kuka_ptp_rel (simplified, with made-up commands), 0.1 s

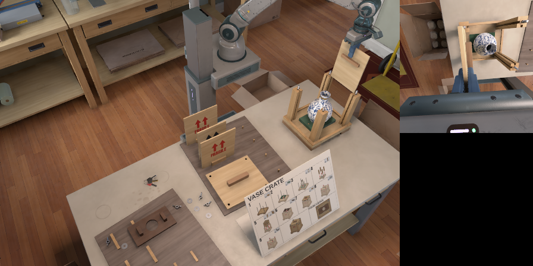R joints 56 35 -11 65 6 80 25, 341 -531 423, -1 -1 -100, -100 1 1, 6. Torso joints 607. Base. Camera -814 -1258 1361, 29 57 -77, 86 -50 -5

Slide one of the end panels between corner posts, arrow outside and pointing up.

PTP_REL {A1 0.00, A2 0.14, A3 0.00, A4 0.09, A5 0.02, A6 -0.21, A7 -0.01}
GRIP(0.0)
